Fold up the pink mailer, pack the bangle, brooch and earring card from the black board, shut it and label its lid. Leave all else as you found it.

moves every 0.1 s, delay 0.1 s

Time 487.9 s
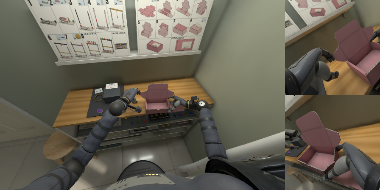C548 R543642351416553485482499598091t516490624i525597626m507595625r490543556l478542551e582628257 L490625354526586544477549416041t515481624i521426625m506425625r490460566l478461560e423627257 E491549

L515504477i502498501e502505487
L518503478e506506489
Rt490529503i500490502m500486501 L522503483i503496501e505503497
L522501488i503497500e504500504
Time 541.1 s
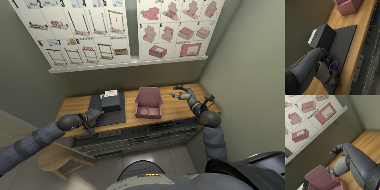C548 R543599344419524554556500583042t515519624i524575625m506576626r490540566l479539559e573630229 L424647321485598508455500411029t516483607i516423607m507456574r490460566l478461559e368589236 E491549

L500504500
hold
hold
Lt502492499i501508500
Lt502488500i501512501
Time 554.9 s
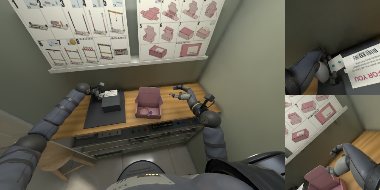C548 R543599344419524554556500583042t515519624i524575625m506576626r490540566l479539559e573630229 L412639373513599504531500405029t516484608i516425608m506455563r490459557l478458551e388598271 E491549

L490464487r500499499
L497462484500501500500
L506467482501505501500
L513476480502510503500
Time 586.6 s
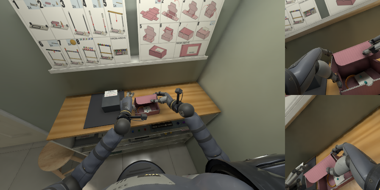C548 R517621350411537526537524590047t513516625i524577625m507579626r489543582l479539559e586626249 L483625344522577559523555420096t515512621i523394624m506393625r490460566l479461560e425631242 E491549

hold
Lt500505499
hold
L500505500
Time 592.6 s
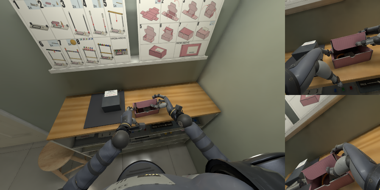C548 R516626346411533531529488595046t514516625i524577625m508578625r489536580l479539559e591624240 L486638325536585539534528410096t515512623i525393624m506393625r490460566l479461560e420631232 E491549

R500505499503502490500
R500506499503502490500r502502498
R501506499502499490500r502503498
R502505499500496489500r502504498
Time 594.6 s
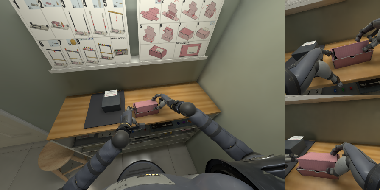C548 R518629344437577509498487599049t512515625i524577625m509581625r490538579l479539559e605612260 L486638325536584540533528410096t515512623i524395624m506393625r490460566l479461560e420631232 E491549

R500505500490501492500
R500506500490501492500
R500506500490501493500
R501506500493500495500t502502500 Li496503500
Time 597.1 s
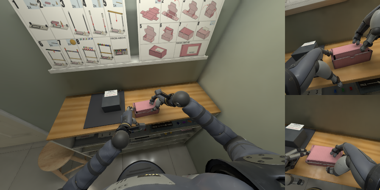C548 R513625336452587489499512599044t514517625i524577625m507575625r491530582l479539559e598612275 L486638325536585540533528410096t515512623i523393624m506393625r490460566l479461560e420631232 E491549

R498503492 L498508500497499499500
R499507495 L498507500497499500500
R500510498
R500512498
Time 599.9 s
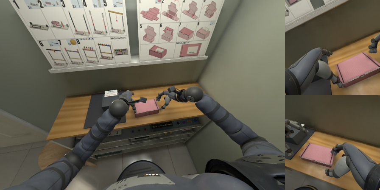C548 R528621341455587483480508598062t515509624i524585625m507586625r490538568l479539559e612600273 L487620341518596520520517404096t515512623i523394624m506393625r490460566l479461560e429620271 E491549

R526498526505482501500 L538511510485498512500e544479534
R524498524505483501500 L535513508487499511500e534474533
R515498515503490501500 L522520506492499507500e512480523
L508527503497500503500e493489512
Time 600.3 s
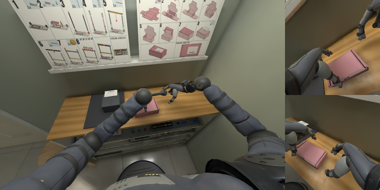C548 R539620352458588478455501589062t515508624i524585625m507586625r490540566l479539559e613596276 L502627344500600500522499402096t515512623i523394624m506393625r490460566l479461560e442611284 E491549

R498500500500499500500 L500530500e486497503
L499528498e491503497
L500518499
hold
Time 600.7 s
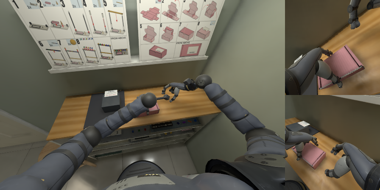C548 R539620352458588477454501589062t515508624i524585625m507586625r490540566l479539559e613596277 L503638344500600499521499402096t515512623i523394624m506393625r490460566l479461560e439611284 E491549

hold
hold
hold
Lt501499500
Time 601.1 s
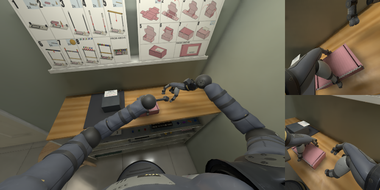C548 R539620352458588477454501589062t515508624i524585625m507586625r490540566l479539559e613596276 L503639344500600499521499402096t515513622i523394624m506393625r490460566l479461560e439611284 E491549

R501500499 Li501500500
hold
R500500499
R499500499
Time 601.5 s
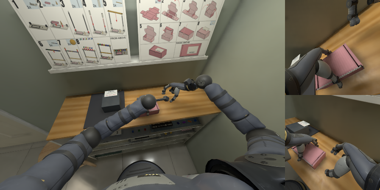C548 R539620352458588477454501589062t515508624i524585625m507586625r490540566l479539559e613596276 L503639344500600499521499402096t515513622i524394624m506393625r490460566l479461560e439611284 E491549

Lt501500499i500501500
Lt501503499
Lt500497502m500509500
Lt500494503m500512500
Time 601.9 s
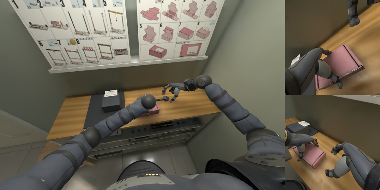C548 R539620352458588477454501589062t515508624i524585625m507586625r490540566l479539559e613596276 L503638344500600499521499402096t515515621i524396625m506395625r490460566l479461560e439611284 E491549

Li500498499m500512500
Lt500490503i500503501m500498501r500500499l500500499
Lt500483505i499507502m500498501r500500497l500500498
Lt500478505i499509502m500502501l501500497
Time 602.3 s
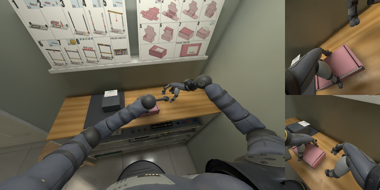C548 R539620352458588477454501589062t515508624i524585625m507586625r490540566l479539559e613596276 L503638344500600499521499402096t515513622i524397625m506402626r490460566l479461559e439611284 E491549

L499501500500505500500t500484504i500506502m500502500r500500497
L499501500500514500500i500507502r500500497l501499497
L499501501500522500500t500484504i500508502r500500497
L499501501501527500500m500501500r500500497l500500498
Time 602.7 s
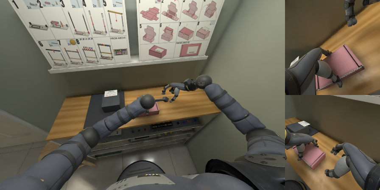C548 R539620352458588477454501589062t515508624i524585625m507586625r490540566l479539559e613596276 L503638344500600498503498400095t516510623i524397625m506402626r490460561l479460555e434611284 E491549

L499501500501530500500m500502500r500500497l500500498
L499501500501532499500t498485503i500509502m500504500l500500498e471490503
L499501500501534499500
L499500501500536499500t498485503i500509503m500505501r499499498l500499498
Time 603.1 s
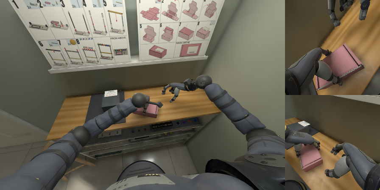C548 R539620352458588477454501589062t515508624i524585625m507586625r490540566l479539559e613596276 L503639344500600499464499407093t516508624i524399626m506402626r491460559l479460553e423607286 E491549

L499501501500537499500
L499501501501537499500
L499501500501536499500t500483503m500502500r500499499l500499499
L499501500500535499500
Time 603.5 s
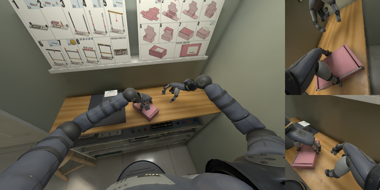C548 R539620352458588477454501589062t515508624i524585625m507586625r490540566l479539559e613596276 L503638344500600499421499439094t515511623i524399626m507404627r490459557l479459552e416600289 E491549

L499501501500534499500
L500501501500532499500r500498499
L500501501500529499500
L500501501500526499500
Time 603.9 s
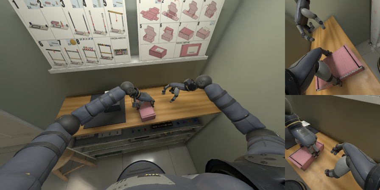C548 R539620352458588477454501589062t515508624i524585625m507586625r490540566l479539559e613596276 L503638344500600499401499483094t515510623i524399626m507404626r490458556l478459551e419595294 E491549

L499501505501519499500
L497501513
L496501518500502500500
L496501519
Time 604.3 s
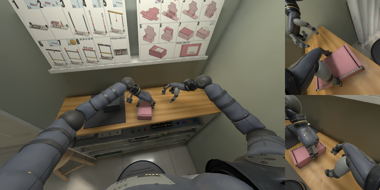C548 R539620352458588477454501589062t515508624i524585625m507586625r490540566l479539559e613596276 L502638349500600499400500505094t515510623i524399626m507404626r490457556l478459551e424593297 E491549

L497501514t501483504m499501500
L498501507
hold
hold
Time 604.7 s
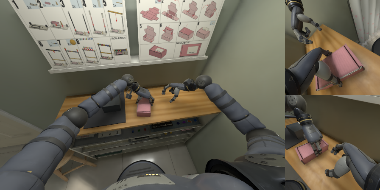C548 R539620352458588477454501589062t515508624i524585625m507586625r490540566l479539559e613596276 L501638352500600499400500505095t515511623i524399626m506404626r490457556l478459551e426591298 E491549

hold
L500500500500500500500
hold
hold
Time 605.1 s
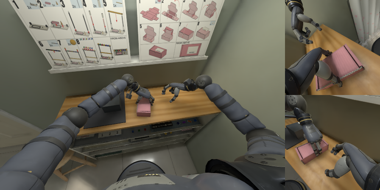C548 R539620352458588477454501589062t515508624i524585625m507586625r490540566l479539559e613596276 L501638352499600499400499505094t515511623i524399626m506404626r490457556l478459551e426591298 E491549

Lt501484504i499508502m500502500
L500500500500500500500
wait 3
Lt501489503i499505501m500501500
Lt500497501i500501500
Lt500501500i500499500m500499500
Lt500501500i500499500m500497500
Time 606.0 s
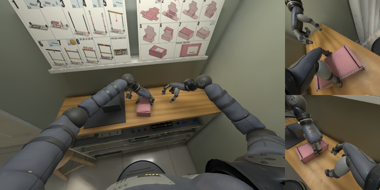C548 R539620352458588477454501589062t515508624i524585625m507586625r490540566l479539559e613596276 L502638352499600499400499505096t515513623i524400626m506404626r490457556l478459551e426591298 E491549

Lt500501499m500495500
Lt500501500
L500496500
L500484500500500499500
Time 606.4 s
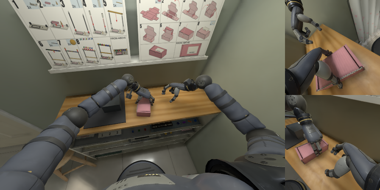C548 R539620352458588477454501589062t515508624i524585625m507586625r490540566l479539559e613596276 L502638352499600499400499505096t515514622i524398626m506400626r490457556l478459551e426591298 E491549

L498472498500500498500t500499500i500498499m500496499r500501502l500501501
L493467489500500496500i500497499m500495499r500501504l500501503
L488468479500500493500r500503505l501503504
L485470473499500491500t500499500i500498499r500501506l501501506
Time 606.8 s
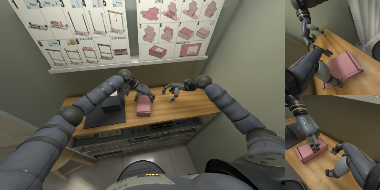C548 R539620352458588477454501589062t515508624i524585625m507586625r490540566l479539559e613596276 L499625347505600499400505505096t515513622i524395625m506395625r490459559l478460554e418590297 E491549

L486474473499500491500i500499500m500499500l500500504
L492485483499500494500m500499500r500500504l500500503
Li500499500l500500502
Lr500500502
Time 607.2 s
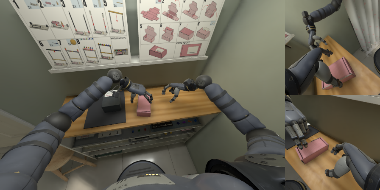C548 R539620352458588477454501589062t515508624i524585625m507586625r490540566l479539559e614596276 L496617340514599499401514505096t515512622i524394624m506394625r490460565l478461558e410592292 E491549

Ll500500501
Lr500500501
L499499499
hold
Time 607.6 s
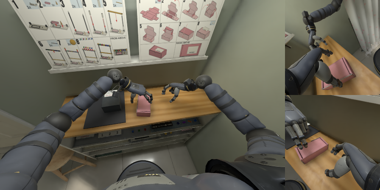C548 R539620352458588477454501589062t515508624i524585625m507586625r490540566l479539559e613596276 L496617340514599498401514505096t515512622i524394624m506394625r490460566l478461559e410592292 E491549

L500500500
hold
hold
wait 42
B504500500
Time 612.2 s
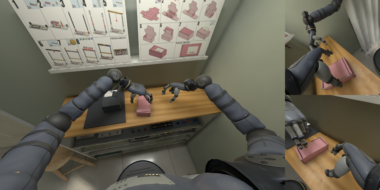C548 R539620352458588477454501589062t515508624i524585625m507586625r490540566l479539559e613596276 L496617340514599498401514505096t515512622i524394624m506394625r490460566l478461559e410592292 E491549

B515500500
B527500500
B532500500
B526500500
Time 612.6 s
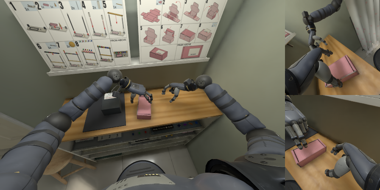C548 R539620352458588477455501589062t515508624i524585625m507586625r490540566l479539559e613596276 L496617340514599499401514505096t515512622i524394624m506394625r490460566l478461559e410592292 E491549

B513500500
hold
hold
hold
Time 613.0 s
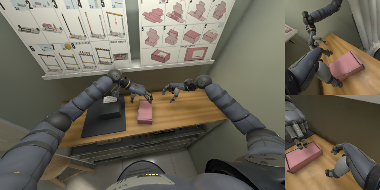C548 R539620352458588477454501589062t515508624i524585625m507586625r490540566l479539559e613596278 L496617341514599499401514505096t515512622i524394624m506394625r490460566l478461559e410592294 E491549

hold
hold
hold
hold
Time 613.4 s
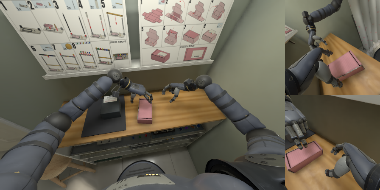C549 R539620351458588477454502589062t515508624i524585625m507586625r490540566l479539559e613596275 L496618340514599498401514505096t515512622i524394624m506394625r490460566l478461559e410592292 E491549

hold
hold
hold
hold
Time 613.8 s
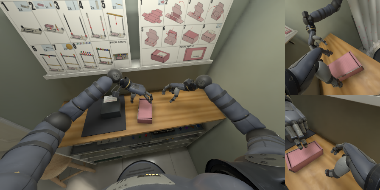C548 R539620352458588477454501589062t515508624i524585625m507586625r490540566l479539559e613596276 L496617340514599498401514505096t515512622i524394624m506394625r490460566l478461559e410592292 E491549

hold
hold
hold
hold
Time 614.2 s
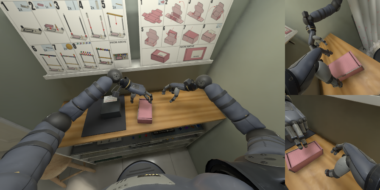C548 R539620352458588477454501589062t515508624i524585625m507586625r490540566l479539559e613596276 L496617340514599498401514505096t515512622i524394624m506394625r490460566l478461559e410592292 E491549

hold
hold
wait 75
Li498500500m500508500
Li495500500m499531494
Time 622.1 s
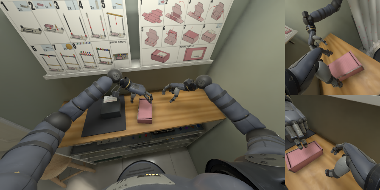C548 R539620352458588477454501589062t515508624i524585625m507586625r490540566l479539559e613596276 L496617340514599498401514505096t515512622i524394624m506395625r490460566l478461559e410592292 E491549

Li493500500m499554474
Li493500499m500552458
Lm501531456
Lm501511473
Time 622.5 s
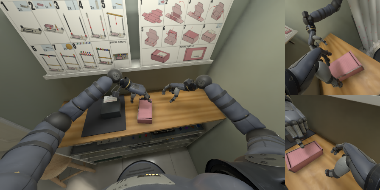C548 R539620352458588477454501589062t515508624i524585625m507586625r490540566l479539559e613596276 L496617340514599498401514505071t515512622i516398625m505454586r490460566l478461559e410592292 E491549

hold
Li500496499m500500496
Lm500500498
hold
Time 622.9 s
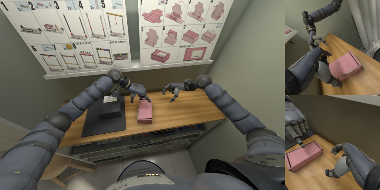C548 R539620352458588477454501589062t515508624i524585625m507586625r490540566l479539559e613596276 L496617340514599498401514505071t515512622i515395624m506456574r490460566l478461559e410592292 E491549

hold
hold
L478495496501498493500t500486502i500507502
L457490492501495485500t500481502i500511502
L447488490501494482500i500512501
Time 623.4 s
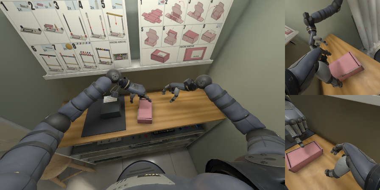C548 R539620352458588477454501589062t515508624i524585625m507586625r490540566l479539559e613596276 L487615338524597500403524502058t515502624i515401625m506456574r490460566l478461559e401595285 E491549

L447488490501494482500t500487500i500512500
L449489492501495483500t500488500i500510500
L451491493501495483500t500487500i500512500
L450495497501495484500t500488500i500512500
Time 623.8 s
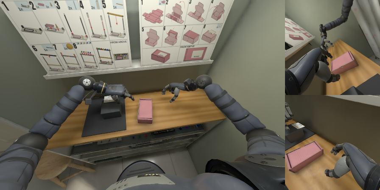C548 R539620352458588477454501589062t515508624i524585625m507586625r490540566l479539559e613596276 L469610336546589504411546495038t515488624i515413626m506456574r490460566l478461559e387600267 E491549

L448499502501495486500t500491500i500511500
L447503508501496488500t500499500i500511500e490501482
L449506511501497489500t500499500i500505500e495500490
L450507512501497489500t500502500i500501500e499501496
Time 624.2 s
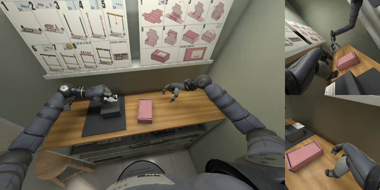C548 R539620352458588477454501589062t515508624i524585625m507586625r490540566l479539559e614596276 L446610338563577510423564491022t515479625i515427626m506457574r490460566l478461559e383601258 E491549

L451508513500497489500t501491498i501509498m500500499r500500499e502500502
L453511517500497490500t500497500i500503500m500500501r499500500e505498513
L457515522501498492500t500492499i500509499m500500499r500500499l501500500
L469520525500499496500t499503501i499498501m500500501r500500501
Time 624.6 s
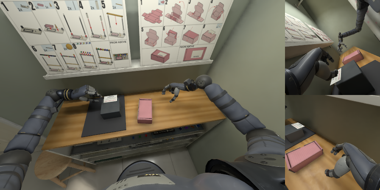C548 R539620352458588477455501589062t515508624i524585625m507586625r490540566l479539559e613596276 L425614344574566514435575488015t515474624i516432625m506457574r490460566l478461559e385601263 E491549

L481522527t500502500
L494524524
L511525517i500498500
L518522509
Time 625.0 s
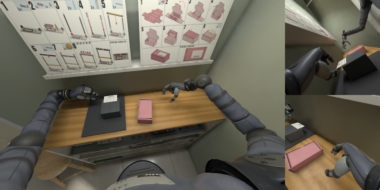C548 R539620352458588477455501589062t515508624i524585625m507586625r490540566l479539559e613596276 L420625355576563514438577488017t515476624i515431626m506457574r490460566l479461559e394596278 E491549

L511511503
hold
hold
hold
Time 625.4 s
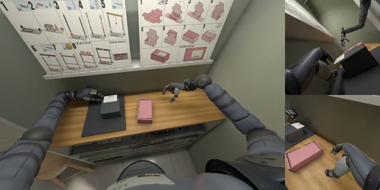C548 R539620352458588477454501589062t515508624i524585625m507586625r490540566l479539559e613596276 L423628356575564514437577488018t515476624i515430626m506457574r490460566l479461559e395597279 E491549

L508502501
L515503502
L517503503
L516502503
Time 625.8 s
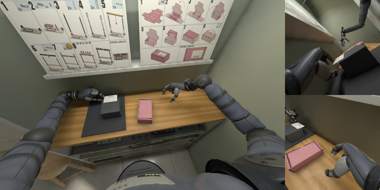C548 R539620352458588477454501589062t515508624i524585625m507586625r490540566l479539559e613596276 L428629357575564514437577488018t515476624i515430626m506457574r490460566l479461559e397599278 E491549

L516501503
L514500502
L509499501
hold
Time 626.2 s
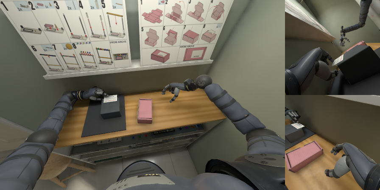C548 R539620352458588477454501589062t515508624i524585625m507586625r490540566l479539559e613596276 L433629358575564514437577488018t515476624i515430626m506457574r490460566l479461559e398601278 E491549

L500500500
hold
Lt500497500i500504500
Lt500496501i500505500
Li500505500
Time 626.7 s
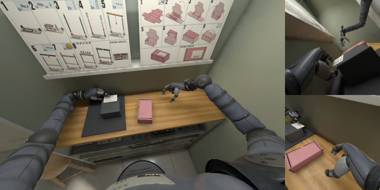C548 R539620352458588477454501589062t515508624i524585625m507586625r490540566l479539559e613596276 L434629358575564514437577488015t515474624i515433626m506457574r490460566l479461559e398601278 E491549

Lt500496500i500506500
Lt500494500i500505500
Li500506500
Lt500495500i501506500
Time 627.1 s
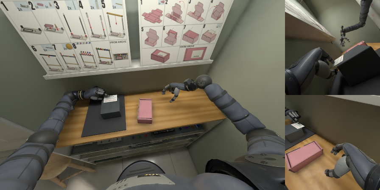C548 R539620352458588477454501589062t515508624i524585625m507586625r490540566l479539559e613596276 L434629358575564514437577488007t515469625i516438626m506457574r490460566l479461559e398601278 E491549

Lt500495500i501506500
Lt500495500i501506500
Lt500499499i500503499
Lt500496498i501507497m500500499r500500499
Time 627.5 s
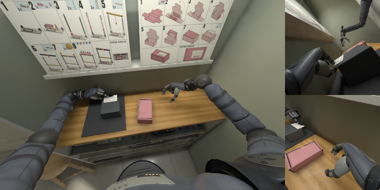C548 R539620352458588477454501589062t515508624i524585625m507586625r490540566l479539559e613596276 L434629358575564514437577488000t516465625i516443627m506457574r490460566l479461559e398601278 E491549

Lt500494497i501509496m500500497r500500497l500500497
Lt500494498i501508497
Lm500500497r500500497
Lt499497500m500500497r500500497l501499498
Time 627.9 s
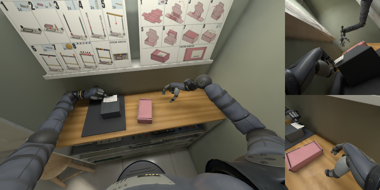C548 R539620352458588477454501589062t515508624i524585625m507586625r490540566l479539559e613596276 L434629358575564514437577488000t516462623i516445625m506456572r490460564l479461557e398601278 E491549

Lm500500497r500500497l501499498
Lm500500497r500500497l501499498
Lm500500497r500500497l500500498
Li501508498m500500497l500500498
